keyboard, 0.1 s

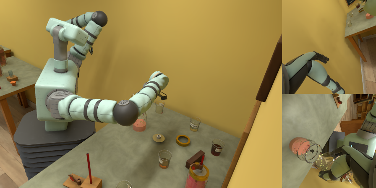R 14 588 920, -5 73 69, -88 29 -37, 45, tips 13 14 105, 17 72 106, 3 70 105. L -377 499 1377, 0 100 0, -98 0 -19, 81, tips 13 10 103, 18 -89 104, 3 -89 105. Camera 759, 2 51 86, 100 -5 0

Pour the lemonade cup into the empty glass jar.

R> a2 f1 w2 k3 l2 x15
